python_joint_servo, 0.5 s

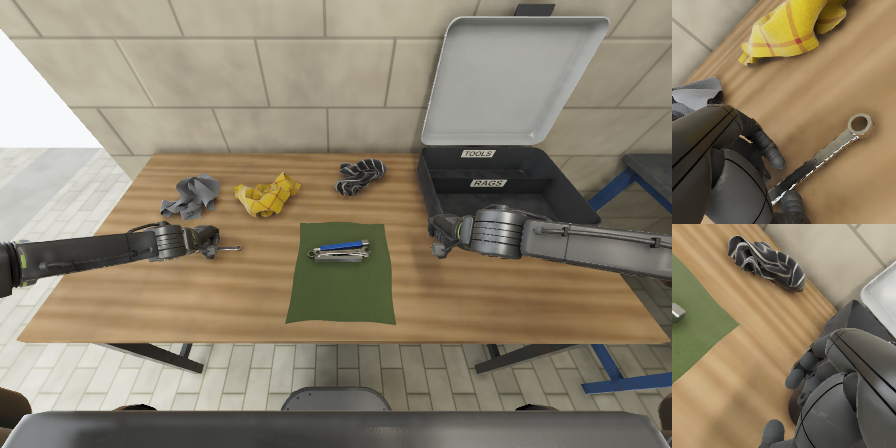R joints 88 69 -111 132 36 -59 76, 446 -229 123, 1 0 -100, 100 8 1, 18, tips 14 18 90, 14 60 91, 5 37 62, -9 33 56, -18 32 50. L joints 81 64 -122 99 28 -32 80, 510 347 3, 0 0 -100, -100 -4 0, 12, tips 14 -22 90, 14 -57 92, 5 -37 62, -8 -34 55, -18 -33 50. Torso joints 765. Base. Head 0 52. Camera 129 0 608, 61 0 -79, 0 -100 0
right.servo_j([1.532, 1.210, -1.932, 2.296, 0.626, -1.033, 1.327])
right.gripper.move(0.018)
right.move_thumb(0.014, 0.018, 0.090)
right.move_index(0.014, 0.060, 0.091)
right.move_middle(0.005, 0.037, 0.062)
right.move_ring(-0.009, 0.033, 0.056)
right.move_little(-0.018, 0.032, 0.050)
left.servo_j([1.420, 1.126, -2.133, 1.728, 0.496, -0.562, 1.403])
left.gripper.move(0.012)
left.move_thumb(0.014, -0.022, 0.090)
left.move_index(0.014, -0.057, 0.092)
left.move_middle(0.005, -0.037, 0.062)
left.move_ring(-0.008, -0.034, 0.055)
left.move_little(-0.018, -0.033, 0.050)
torso.move(0.765)
base.move(0.000, 0.000, 0.000)
head.move(0.000, 0.907)

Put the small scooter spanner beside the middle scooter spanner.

right.move_ring(-0.009, 0.034, 0.055)
right.move_little(-0.018, 0.032, 0.049)
left.servo_j([1.401, 1.123, -2.125, 1.715, 0.472, -0.547, 1.417])
left.move_thumb(0.014, -0.022, 0.091)
left.move_index(0.014, -0.056, 0.092)
